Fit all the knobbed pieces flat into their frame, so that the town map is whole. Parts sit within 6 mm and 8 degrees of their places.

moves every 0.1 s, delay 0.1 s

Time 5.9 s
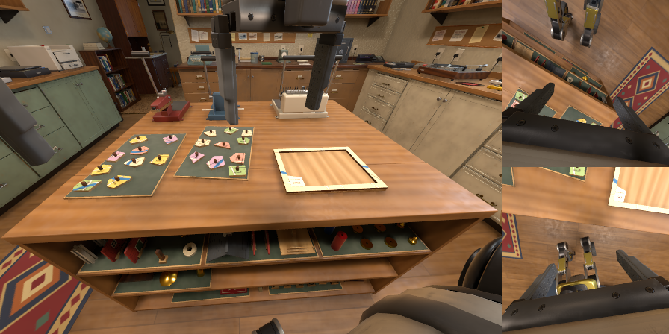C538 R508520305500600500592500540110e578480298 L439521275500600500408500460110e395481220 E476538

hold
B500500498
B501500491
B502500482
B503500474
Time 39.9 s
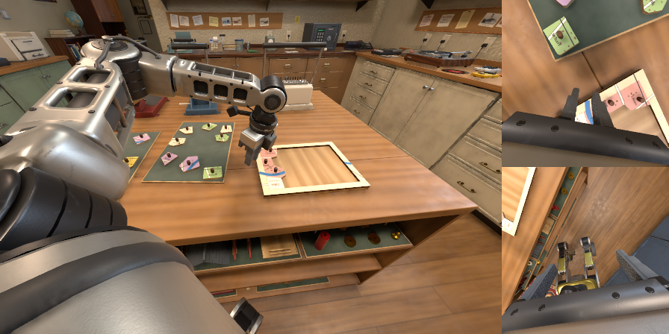C541 R571519257500600500578500438110e598479192 L497582352480597515558500581024e440517336 E538541

L447500499500496500500
L446501498500496500500
L446500498500496501500
L446500498500496501500
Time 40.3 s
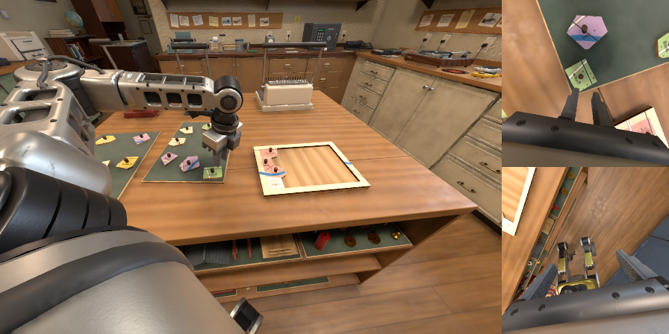C541 R571519257500600500578500438110e598479192 L473583352479597514553499585024e418523328 E538541

L447500499500496501500
L447500499499496501500
L446500499500496500500e470527460
L446500498500496500500e475527460
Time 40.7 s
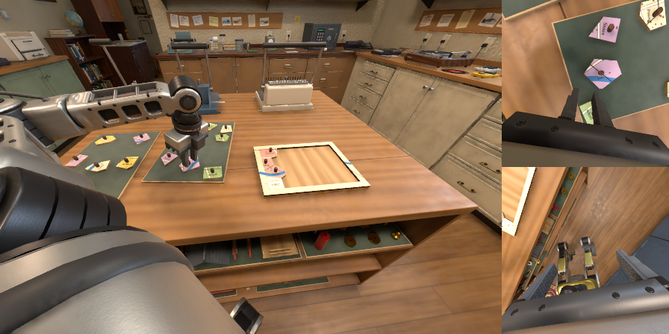C541 R571519257500600500578500438110e598479192 L449582351477597512548500588024e400533312 E538541

L447501498500496501500e480518462
L446501498500496501500e483506463
L446500498500496501500e483496462
L446499498500496501500e487491466
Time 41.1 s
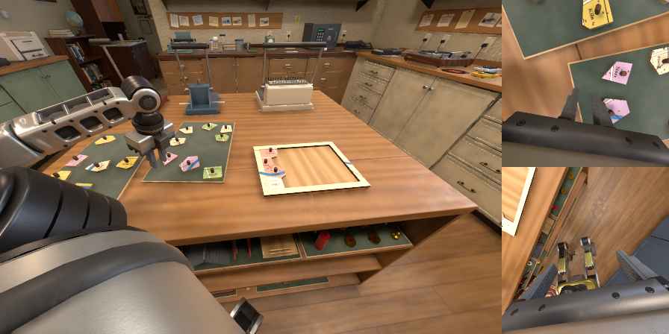C541 R571519257500600500578500438110e598479192 L425583350477597511543500590024e390541295 E538541

L446499499500496501500e490494469
L446500499500496500500
L447500499500496500500
L447500499500496501500
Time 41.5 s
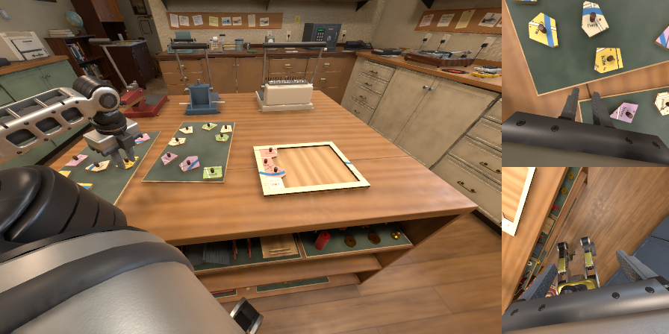C541 R571519257500600500578500438110e598479192 L401582350476597509537500593024e385539281 E538541

L447500499501496501500e498502485
L447500498501496500500e499503489
L447500498500496500500e499500492
L446500498500496501500e500499498
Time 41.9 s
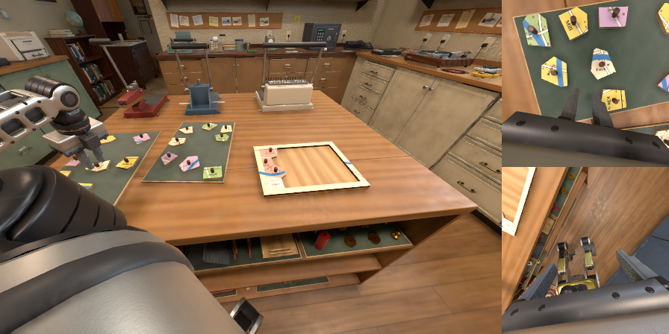C541 R571519257500600500578500438110e598479192 L378582349476597508532500595024e384539274 E538541

L447499499500496501500e500498503
L450502499500496500500e500496506
L456504499500497501500e501500507
L465505500501498501500
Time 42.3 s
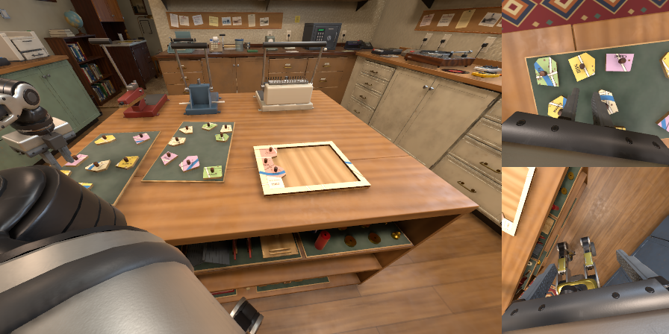C541 R571518257500600500578500438110e598479192 L355583348476597506526500597024e384538274 E538541

L475507500501498500500
L484506501
L492505501
L496504500500500501500
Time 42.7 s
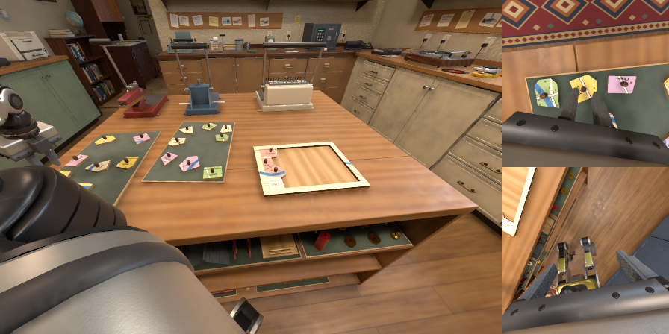C541 R571519257500600500578500438110e598479192 L345586348475597506524500597024e385539277 E538541

hold
L500501500
hold
hold
hold
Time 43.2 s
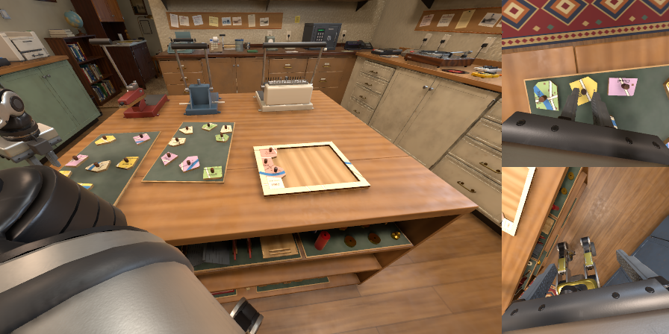C541 R571519257500600500578500438110e598479192 L344587348475596506524500597024e385539278 E538541

L500505500
L499511499
L499514499
L500513500
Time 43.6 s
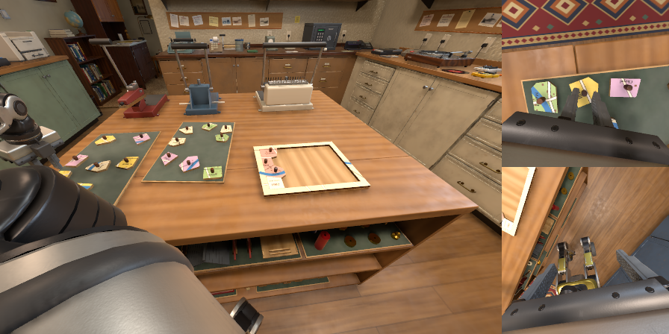C541 R571519257500600500578500438110e598479192 L344590348474596506524500597024e385539277 E538541

L500510500
L500506500499499500476
hold
L500501500500500500500
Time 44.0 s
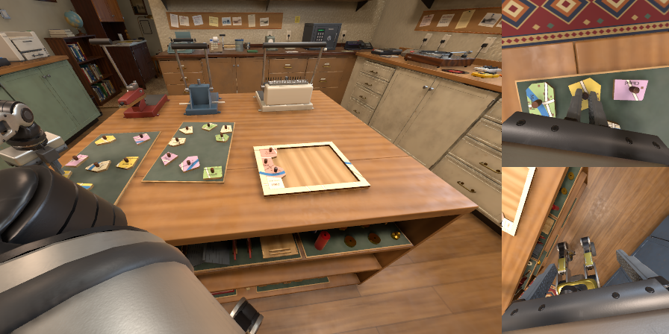C541 R571519257500600500578500438110e598479192 L344593348474597505523501597010e385540278 E538541

hold
L500500500
L500497500
L500492500
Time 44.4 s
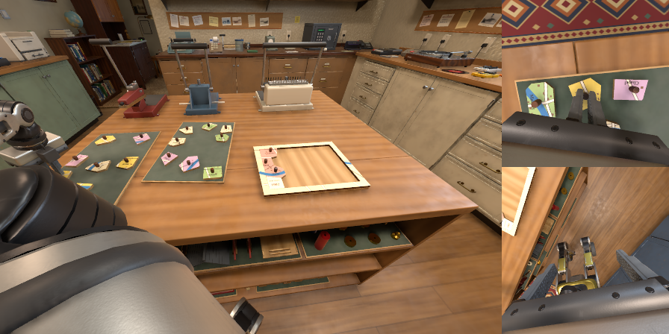C541 R571519257500600500578500438110e598479192 L344593348474597506523500597010e385540278 E538541

L503486500
L508482500
L519481499500501500500
L530482499
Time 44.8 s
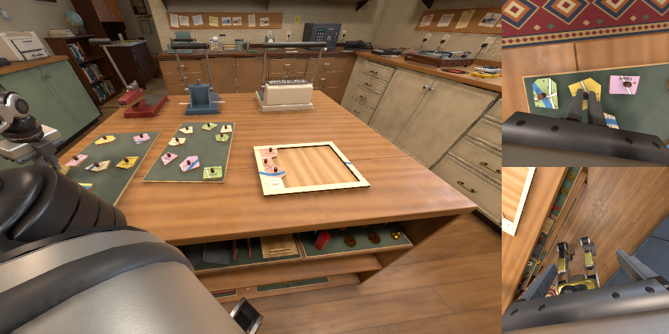C541 R571519257500600500578500438110e598479192 L346587348474596506523500597010e384539277 E538541

L543486499500502500500e499503490
L553491498500502499500
L559495499500502499500
L561499498
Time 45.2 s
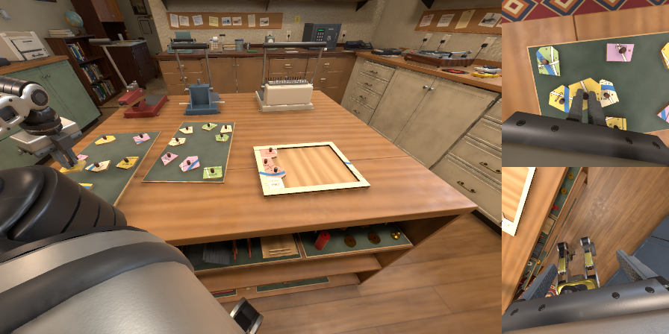C541 R571519257500600500578500438110e598479192 L367581347474596507526500597010e384539272 E538541

L562501498499502499500
L562501499500503499500e500493508
L562501499
L562501498499502499500
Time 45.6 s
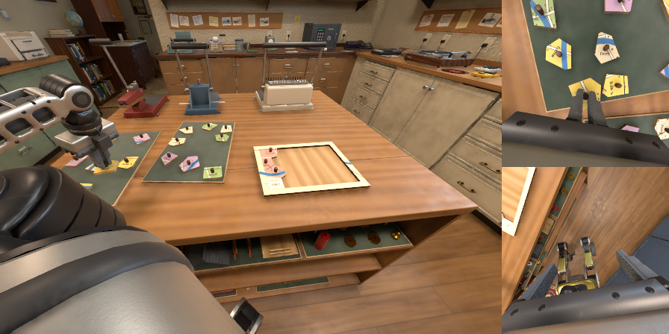C541 R571519257500600500578500438110e598479192 L394581346475596508529500596010e384537273 E538541

L563501498499502499500e506502530
L562500499500502500500e507503533
L562500499500502500500e510498538
L562500498499502499500e515495543
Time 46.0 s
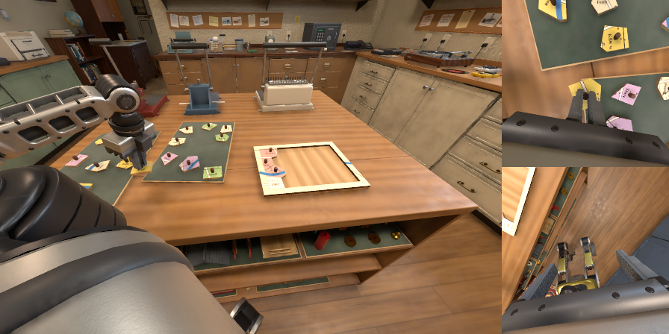C541 R571519257500600500578500438110e598479192 L421581345475596509532500595010e386537285 E538541

L562500499500502499500
L562500499500502499500
L562501498499502500500
L561500498500502500500
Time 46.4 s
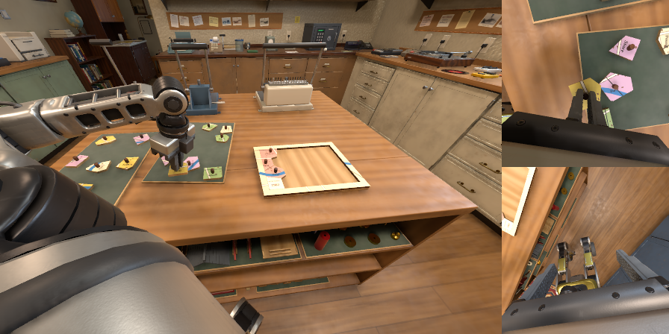C541 R571519257500600500578500438110e598479192 L449582344475596509535500594010e395534306 E538541

L561500498500502499500
L561500498500502499500
L561500498500502499500
L562500498500503499500
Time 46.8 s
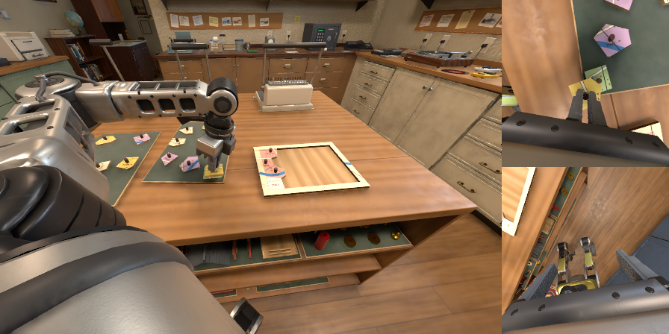C541 R571519257500600500578500438110e598479192 L476582343475596509538501593010e415529326 E538541

L562500499
L562500498500502500500e560494520
L561500498500503499500e560493513
L560500498500503499500
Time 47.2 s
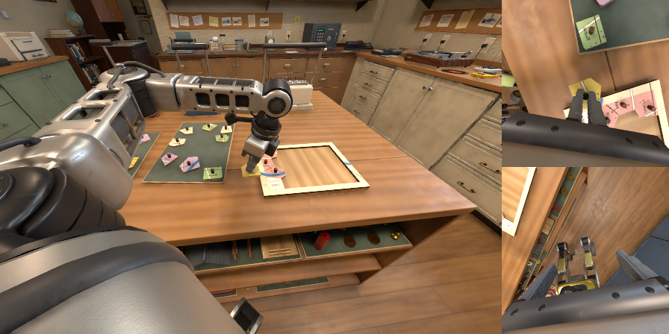C541 R571520257500600500578500438110e598480192 L503582342476596510541501591010e441527338 E538541

L554501499
L547504498500502500500
L535506499
L524506500501501499500
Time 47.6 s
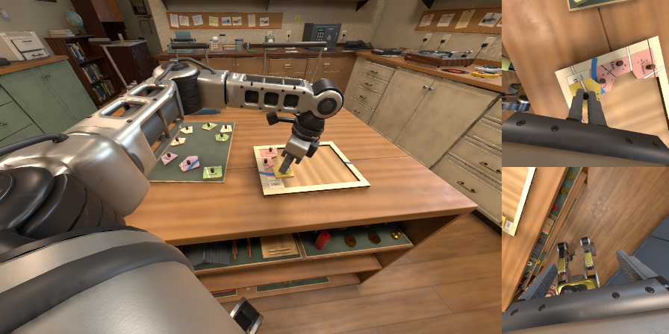C541 R571519257500600500578500438110e598479192 L526582341476596510544501590010e465525339 E538541

L514506500
L507506500
L503505500
L500503500
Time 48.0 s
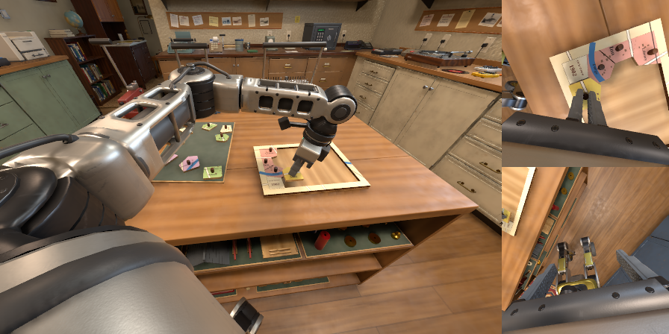C541 R571519257500600500578500438110e598479192 L531585341477597511544500590010e472527339 E538541

hold
L500501500
hold
hold
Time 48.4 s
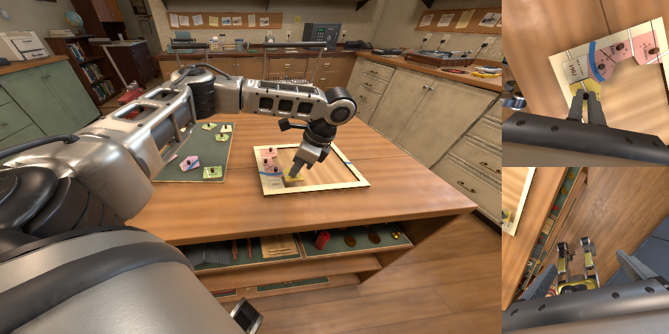C541 R571519257500600500578500438110e598479192 L531586341477597511544500590010e472527339 E538541

hold
L500504500
L500508500
L500510500
L501509500
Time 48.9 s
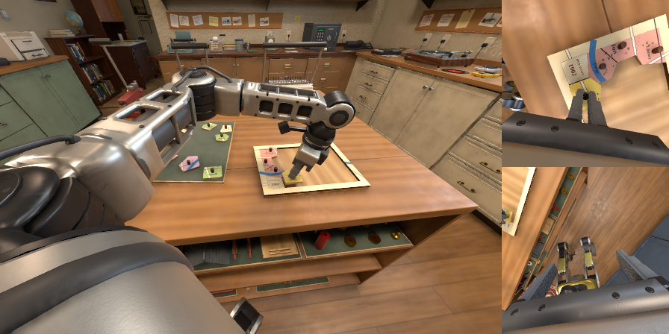C541 R571519257500600500578500438110e598479192 L531588341477597511544500590010e472528339 E538541

L501508500
L500507500
L499506499
L498504499
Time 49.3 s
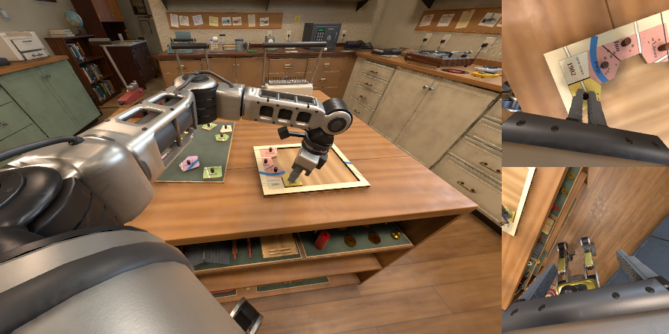C541 R571519257500600500578500438110e598479192 L531591341477597511544500590010e473530339 E538541

L499503499
L500502500499499500500
hold
L500501500500500500500
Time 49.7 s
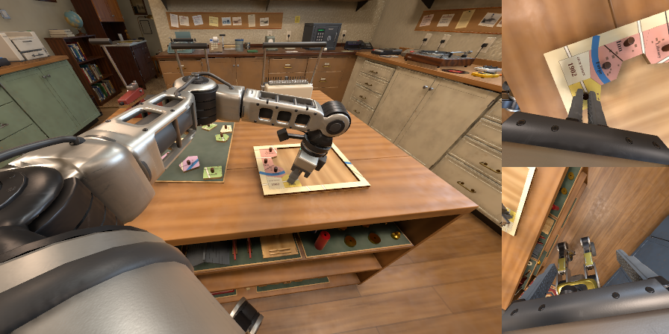C541 R571519257500600500578500438110e598479192 L531592341477597511543501590010e472531339 E538541

hold
hold
L500501500500500500514
hold
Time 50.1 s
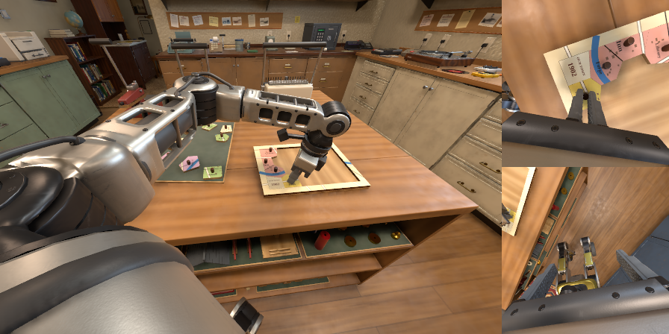C541 R571519257500600500578500438110e598479192 L531592341476597511543500590011e472531339 E538541

hold
hold
L500497500
L500493500
L498488500e499490500
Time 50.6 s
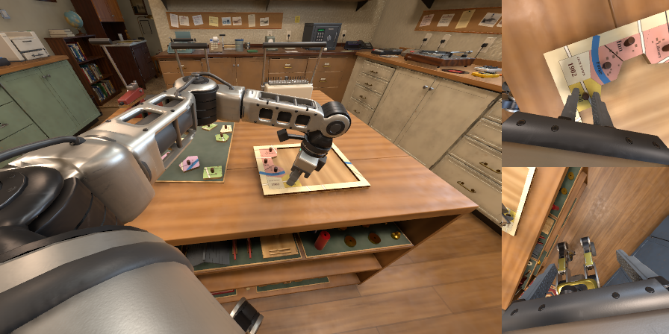C541 R571519257500600500578500438110e598479192 L531592341476597511543500590024e472531339 E538541

L496483501
L489482502500501500500
L480484503
L470488506500502500500
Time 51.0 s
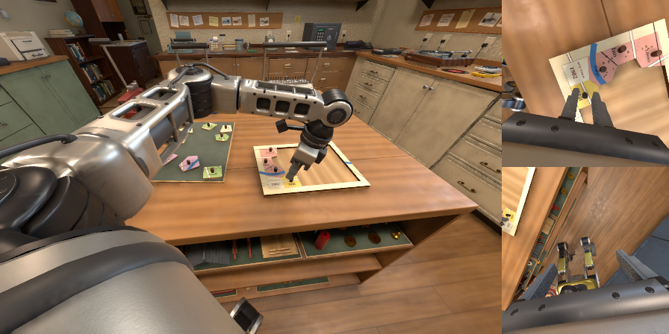C541 R571518257500600500578500438110e598479192 L529586341477597511544500590024e469526339 E538541

L460493508500503500500
L453497508500503500500
L451499509499503500500
L451500509499503501500
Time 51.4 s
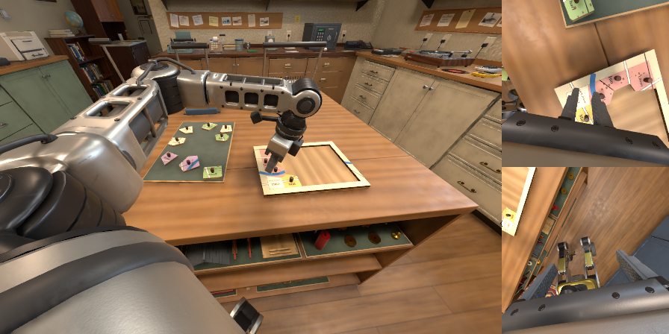C541 R571518257500600500578500438110e598479192 L512582344477597512547500588024e452525340 E538541

L450500509500503501500
L450500509500503500500e451499484
L450500509500503500500
L450500509500503501500
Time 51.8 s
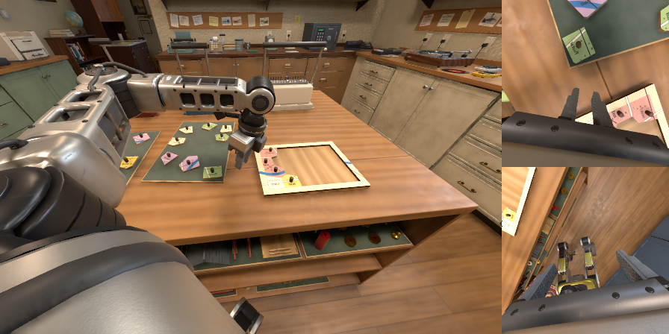C541 R571519257500600500578500438110e598479192 L490582349478597513552500586024e430526334 E538541

L450500509500503501500
L450500509500503500500
L450500509500503500500
L450500509500503501500
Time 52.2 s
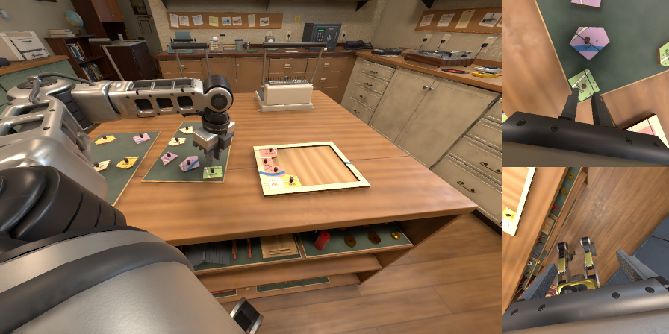C541 R571519257500600500578500438110e598479192 L468582353479597514556500583024e410529323 E538541

L450500509500503501500
L450500509500503500500
L450500509500503500500
L450500509501503501500e482508469
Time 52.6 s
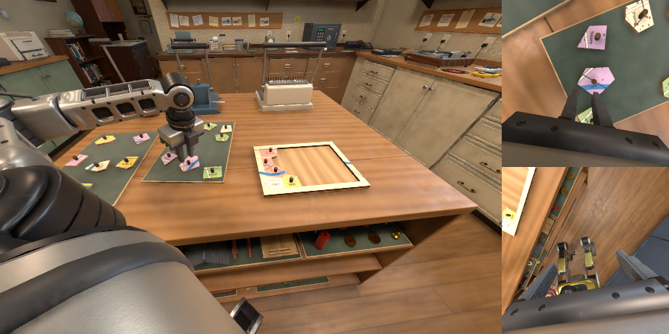C541 R571519257500600500578500438110e598479192 L445582357480597515560500580024e397533308 E538541

L450500509501503501500e484508470
L450500509500503500500e488507474
L450500509500503500500
L451500509500504501500
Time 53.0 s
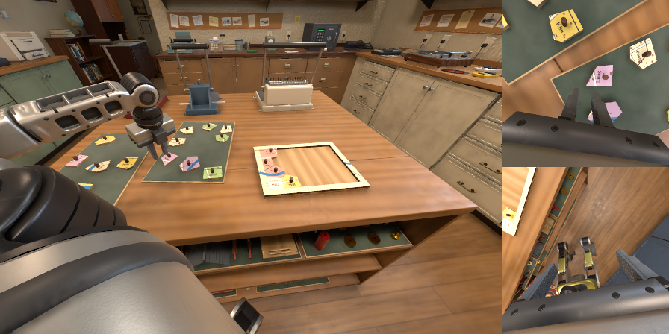C541 R571519257500600500578500438110e598479192 L423583361480597516563500578024e390536295 E538541

L451500509500504501500
L453501509500503500500
L458503507500502500500e497503490
L467505506501502501500e499506495
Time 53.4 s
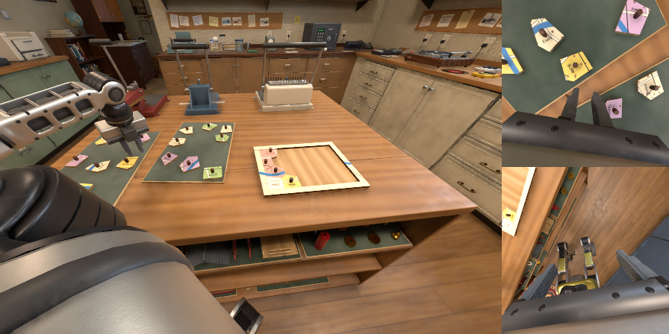C541 R571519257500600500578500438110e598479192 L401583365481597517567500574024e387536288 E538541

L476507505501502501500e499503496
L485506503
L491505501500500500500
L496504501
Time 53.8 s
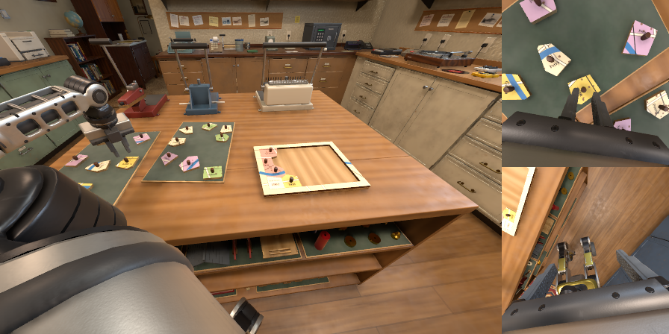C541 R571519257500600500578500438110e598479192 L390585367481597518569500572024e386537286 E538541

hold
L501501500
hold
L500500500
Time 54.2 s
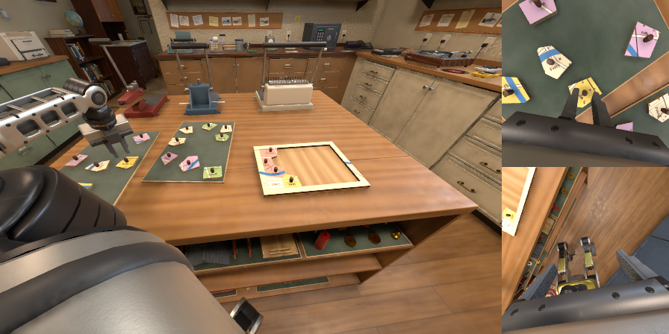C541 R571519257500600500578500438110e598479192 L389586367481597518569500572024e386537286 E538541

hold
hold
L500505500
L501511500
L500514500
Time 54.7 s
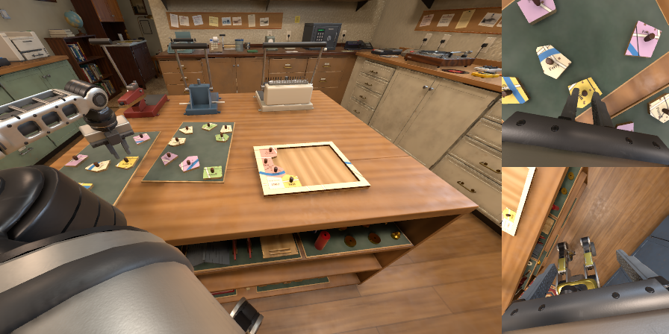C541 R571519257500600500578500438110e598479192 L389588367481597518569500573024e386537286 E538541

L500513500500501500500
L500510500
L500506500
hold
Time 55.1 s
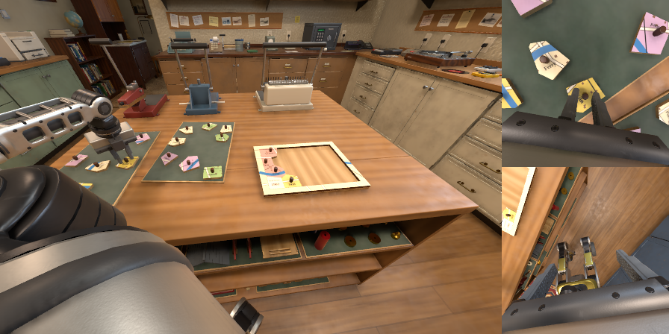C541 R571519257500600500578500438110e598479192 L389593367481597518569500572024e386537286 E538541

hold
L500500500500500500476
hold
hold
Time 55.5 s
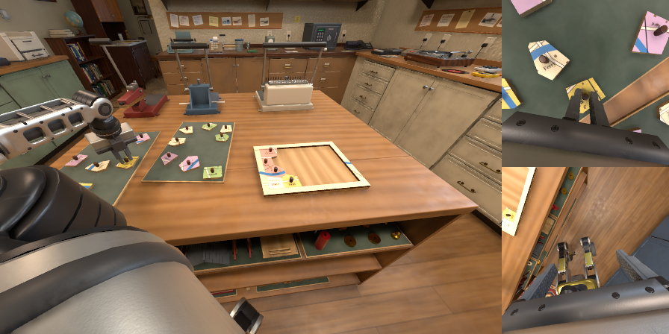C541 R571519257500600500578500438110e598479192 L389593367481597518569500572010e386537286 E538541

hold
hold
L500496500
L501492500
L503486500
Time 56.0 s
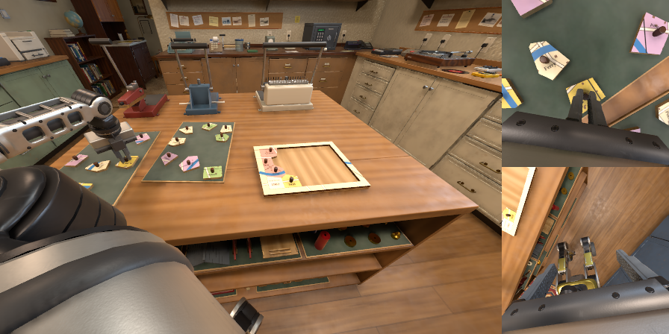C541 R571519257500600500578500438110e598479192 L389592367481597518569500572010e386537286 E538541

L507482501
L517481502
L527483503e503501509
L539487504e505500515
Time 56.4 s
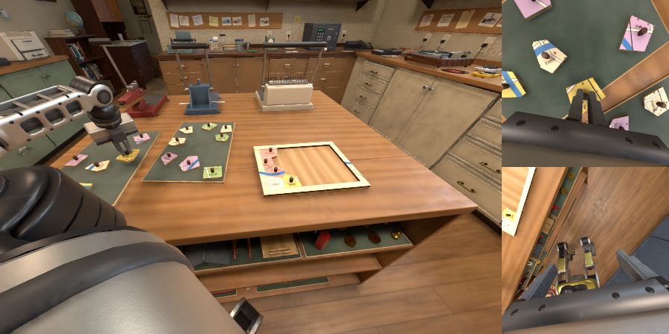C541 R571519257500600500578500438110e598479192 L395584368481597518569500572010e387536287 E538541

L548491505500499500500e507497520
L552495505e510496525
L554498505
L554500505
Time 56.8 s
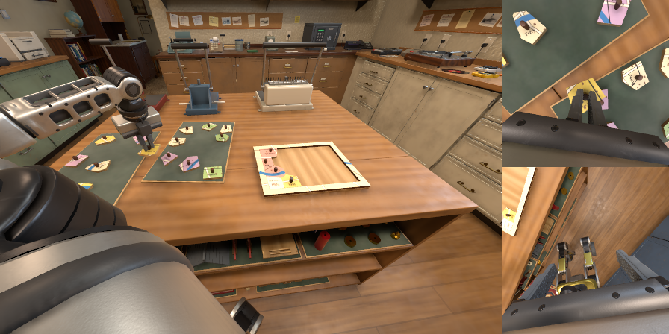C541 R571519257500600500578500438110e598479192 L416581370481596518569500573010e390536296 E538541

L554501505
L554500505
L555500505500499499500
L555500506
